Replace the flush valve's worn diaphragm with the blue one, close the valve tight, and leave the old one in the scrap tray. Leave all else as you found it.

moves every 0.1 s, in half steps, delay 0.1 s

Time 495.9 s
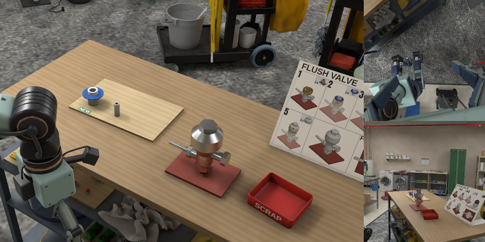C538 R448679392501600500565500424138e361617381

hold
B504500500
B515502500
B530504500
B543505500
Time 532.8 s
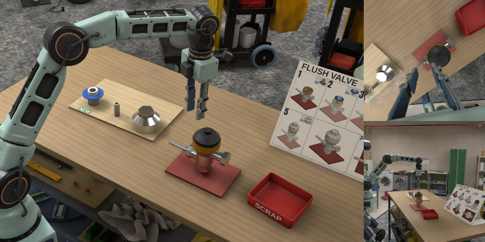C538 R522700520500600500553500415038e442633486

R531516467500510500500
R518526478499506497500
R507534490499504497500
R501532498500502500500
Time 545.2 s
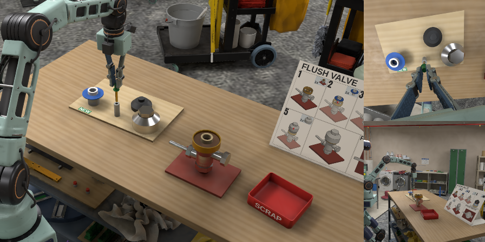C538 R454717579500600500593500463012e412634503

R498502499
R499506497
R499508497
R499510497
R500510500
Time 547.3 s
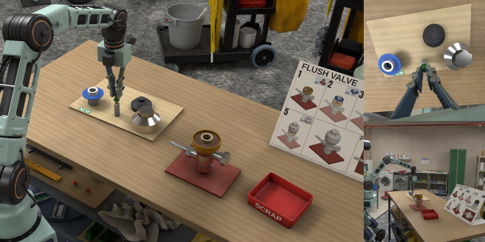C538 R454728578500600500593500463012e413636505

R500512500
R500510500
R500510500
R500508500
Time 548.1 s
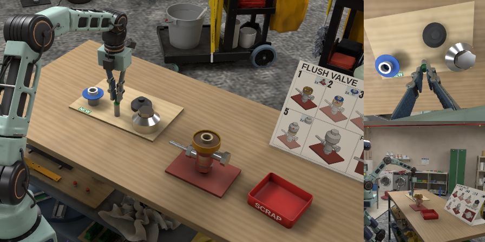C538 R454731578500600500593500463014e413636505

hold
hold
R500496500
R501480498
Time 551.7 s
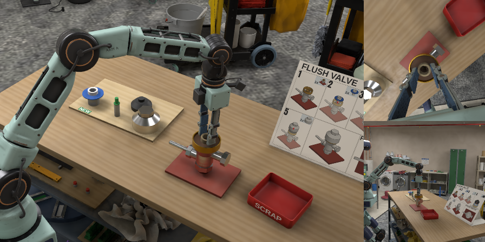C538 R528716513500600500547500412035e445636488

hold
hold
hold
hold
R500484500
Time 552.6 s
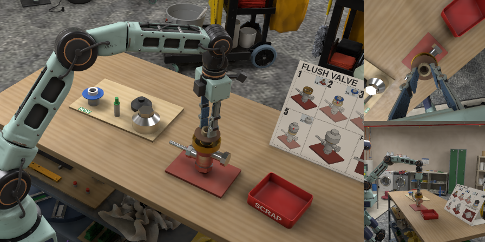C538 R528705513501600500545500411035e444634486

R513454493502506496500
R529474484502506496500
R544492471500508496500
R563512458501510494500
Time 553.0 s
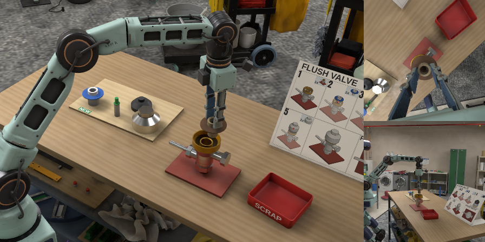C538 R534699509504600501541499409035e448636484

R575524451504512493500
R580534447504512493500
R581542445503512490500
R582544446503514490500
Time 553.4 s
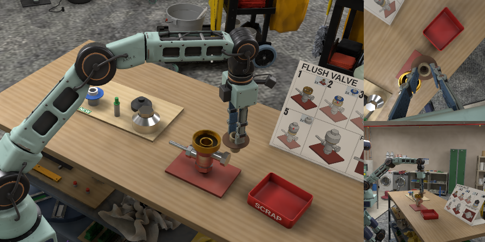C538 R551706497509600503532500405035e459643480

R580544447503514490500
R579548449503514490500e547546484
R569548455503512490500e542546484
R558546463501508494500e535544480
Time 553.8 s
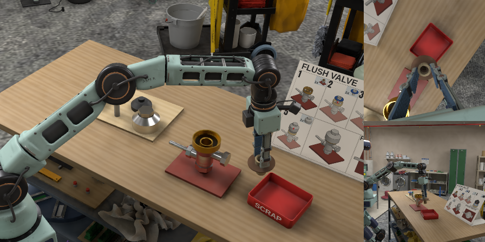C538 R568716486515599504522500402035e471654476

R545544470500504496500e534540482
R530538482
R516532490
R506518497
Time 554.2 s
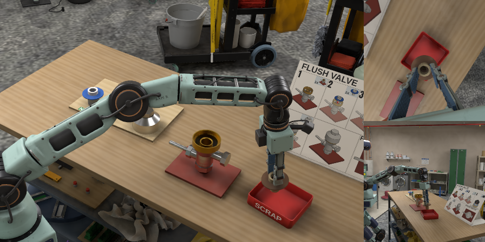C538 R576725481517599503520500402035e476661473

hold
hold
hold
R501516498
R501534498
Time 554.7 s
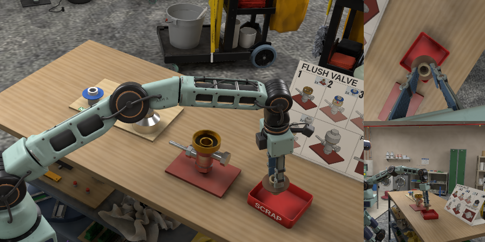C538 R576726481517598503520500402035e477661473

R500540500
R499536502
R500528500
R498522499
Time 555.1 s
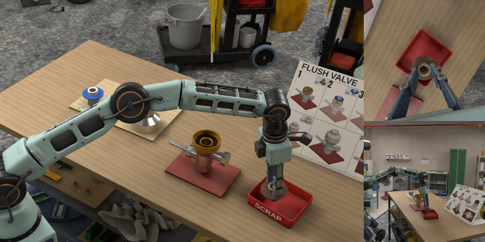C538 R576735481517599503520500402035e477662474

R500516500
R500510500
R500504500
hold
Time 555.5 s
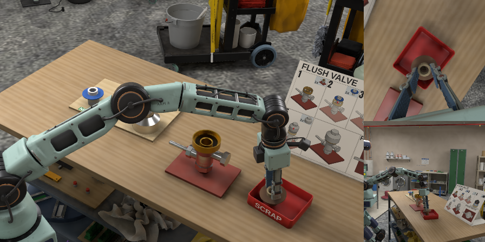C538 R576737481517598503520500402035e477663475

hold
R500500500500500500515
hold
hold
hold
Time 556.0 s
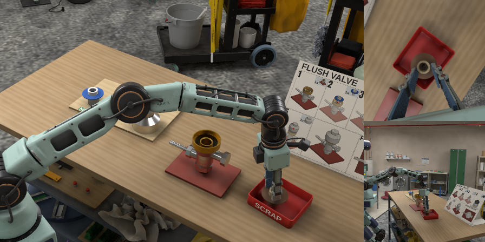C538 R576737481517598503520500402050e477662475

R500488500
R500464500
R496438503500498500500
R491420509499492502500
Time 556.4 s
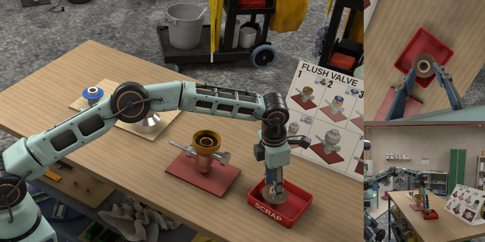C538 R576732481517598503520500402050e476661473

R480412517499486502500
R468414526499484502500
R450424539498484504500
R437446551498484504500
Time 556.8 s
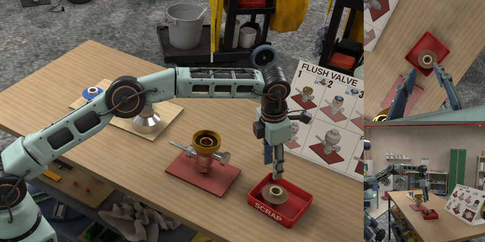C538 R570713486516599504530499405050e471653474

R426466558496482503500
R419482564496482503500e427444541
R415494568498482504500e426450538
R415500566498484504500
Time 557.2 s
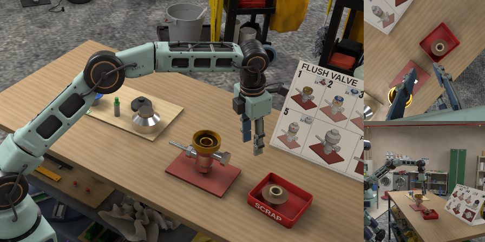C538 R553707499514599504543498410050e455640482

R416502565498484504500
R415502566498482504500
R415502566496482503500
R415504566498482504500
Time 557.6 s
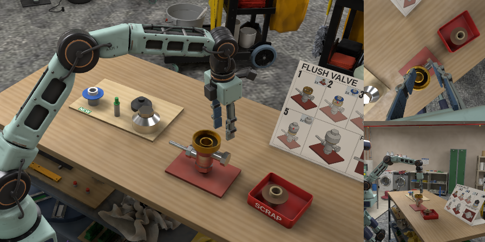C538 R532707516512599505556497417050e441632485

R415504566498482504500
R417504567498482504500
R415504568498482504500
R415504568498482504500
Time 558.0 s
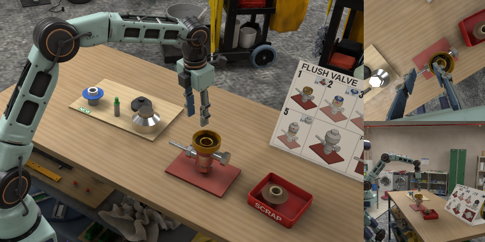C538 R516708529510599505566497425050e430627486

R415502566498482504500e461494514
R415504568498482504500
R415504568498482504500
R415504566498482504500
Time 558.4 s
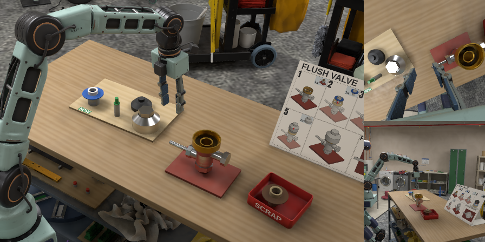C538 R497709544507600504576497435050e422626489

R418504565498482504500
R417504567498482504500
R415504566498482504500
R415504566499482502500
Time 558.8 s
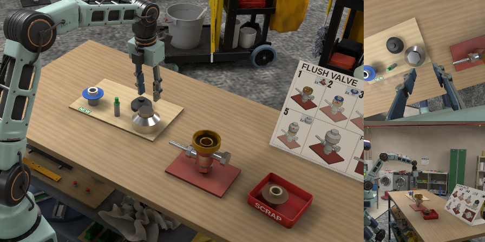C538 R478710559505600503584498446050e417627492

R415504566499482502500
R415504566498482504500
R415504566498482504500e476522537
R417506567499482502500
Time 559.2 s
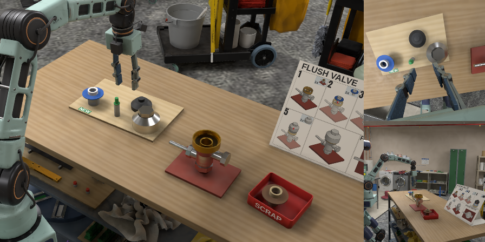C538 R457710575503600502592498460050e412630498

R415510568499482502500
R418514565498482504500
R423526561498482504500
R431538554499484502500
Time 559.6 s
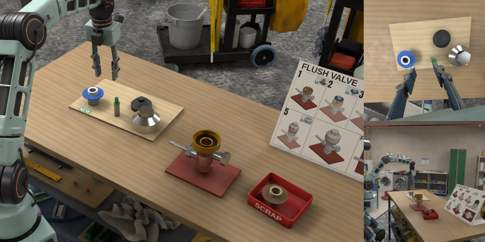C538 R441713588501600501596499471050e407637507

R446546542499486502500
R465548527501490503500
R484544514502494501500
R493536505
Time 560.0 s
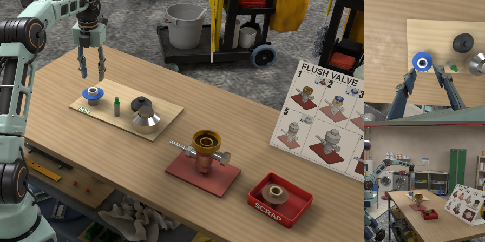C538 R431724596500600500598500481050e405643513

R496524503
hold
hold
R501500498
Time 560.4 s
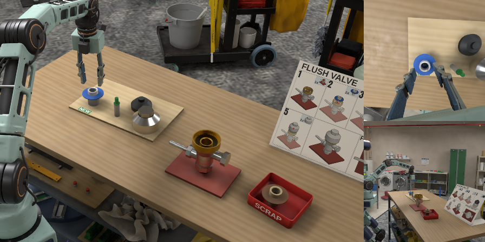C538 R430727596500600500598500481050e405644513

hold
hold
R501516498
R500532496
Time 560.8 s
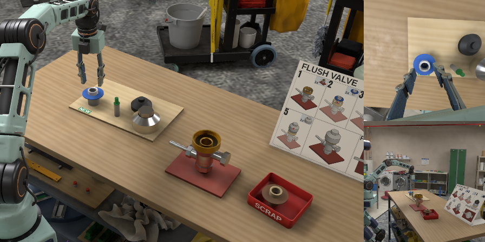C538 R430727596500600500598500481050e405643513

R500536496
R500526500
R500520500
R500514500
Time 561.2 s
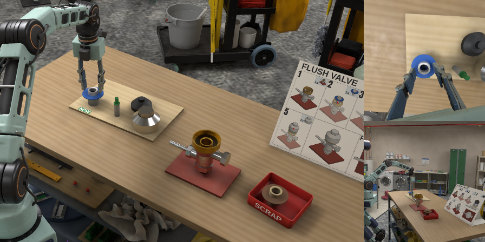C538 R430734596500600500598500481050e405645514

hold
hold
R500500500500500500476
hold
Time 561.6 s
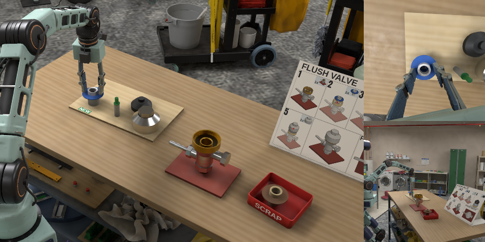C538 R430736596500600500598500481050e405645514

hold
hold
hold
hold
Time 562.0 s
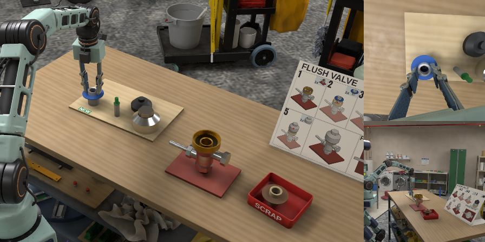C538 R430736596500600500598500481034e405645514

hold
hold
R500482500
R500462500
R500444500
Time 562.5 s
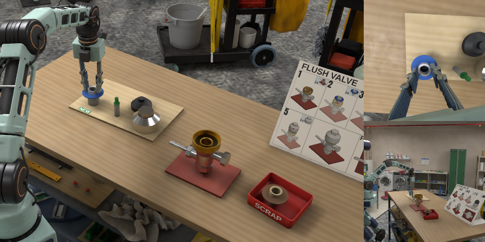C538 R430732596500600500598500481034e405644513

R503436499
R513436489499506502500
R527442478499512502500
R547450462500516500500e507474474
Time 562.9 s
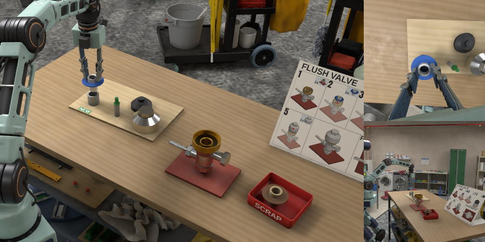C538 R435717592500600501597500475034e407640510

R564458448500518500500
R573466434500520500500
R581476432498522499500
R581480432498522499500
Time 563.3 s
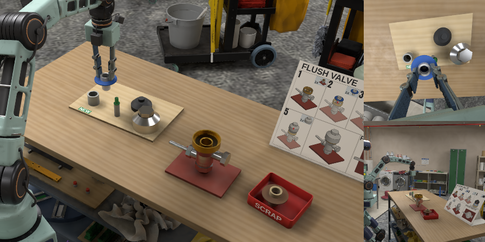C538 R449711580500600501592500462034e410632501

R581482432498522499500
R582484430500520500500
R582484430499520502500
R582484430497522501500
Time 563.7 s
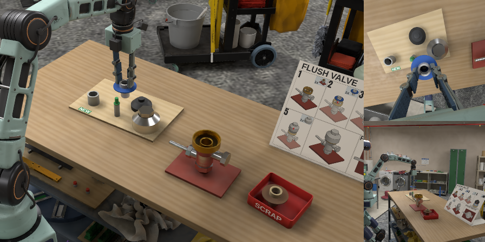C538 R467707565500600501585501448034e416628494

R581484432498522499500
R580484434499520497500e519494485
R579484431500520500500e520496488
R580484429500522500500
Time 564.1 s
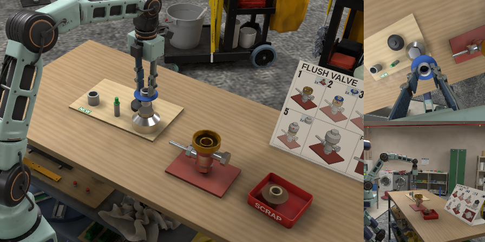C538 R485704549500600500576500435034e421627490

R584484431498522499500
R581484432498520499500
R581484432498520499500
R581484432501522498500
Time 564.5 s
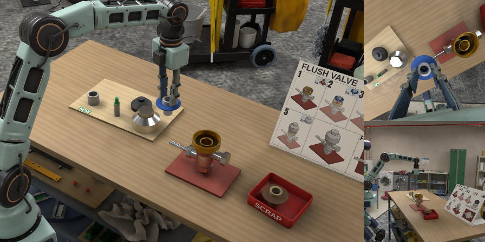C538 R503700534500600500564500423034e429628488

R581486432501522498500
R577490434500520500500
R574496437498518499500
R561504448498514499500
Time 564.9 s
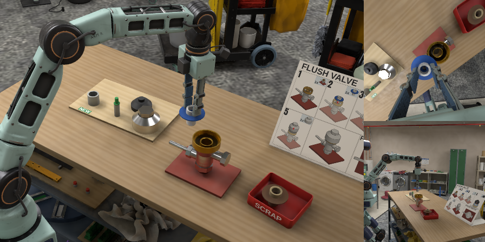C538 R520698519500600500551500414034e439632486

R549510458499510497500
R533520472
R516528486500502500500
R506528497
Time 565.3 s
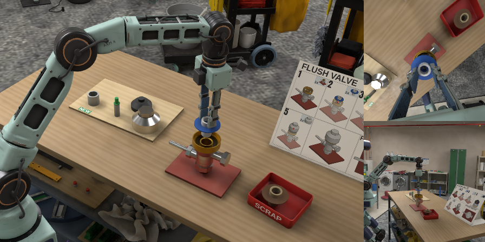C538 R528703513500600500547500412034e445634485

R501524498e495504509
R498514499
hold
R500498500
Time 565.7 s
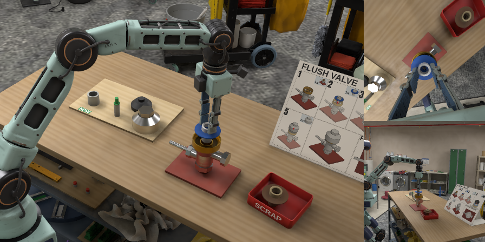C538 R528705513500600500547500412034e444635487

hold
R500500500
R500504500
R500510500
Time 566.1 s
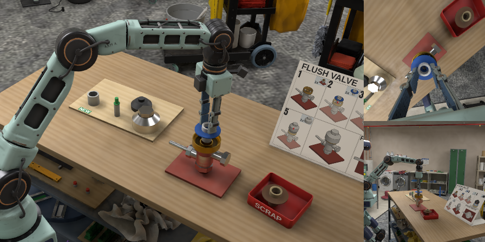C538 R528706513500600500547500412034e445635487

R500512500
R500510500
R500510500
R500510500
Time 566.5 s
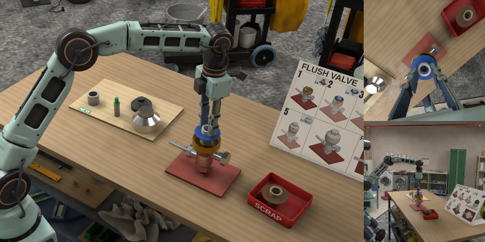C538 R528708513500600500547500412034e445635487

R500510500
R500510500
R500512500
R500512500
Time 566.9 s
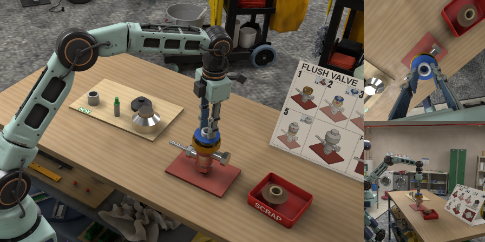C538 R528711513500600500547500412034e445635487

R500510500
R500510500
R500510500
R500510500
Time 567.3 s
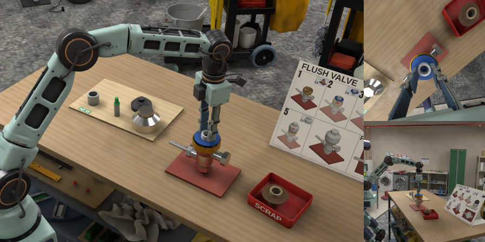C538 R528713513500600500547500412034e445636487

R500510500
R500512500
R500512500
R500510500
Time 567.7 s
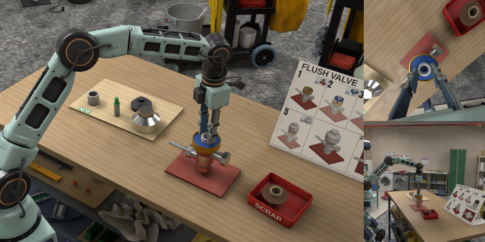C538 R528716513500600500547500412034e445636488

hold
hold
R500504500500500500515
R500504500500500500510
hold
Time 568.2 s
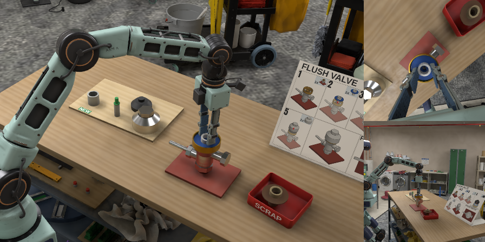C538 R528716513500600500547500412041e445636488

hold
R499490502
R499472502
R491464509500496500500
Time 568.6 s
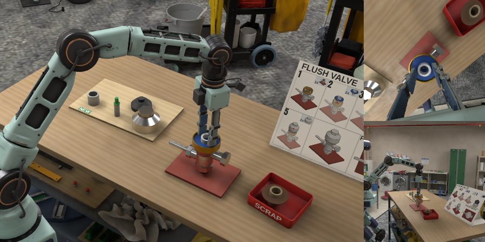C538 R528715513500600500547500412044e445636488

R477468517500492500500
R459478535500488500488
R444488550500484500500
R433496562500482500500
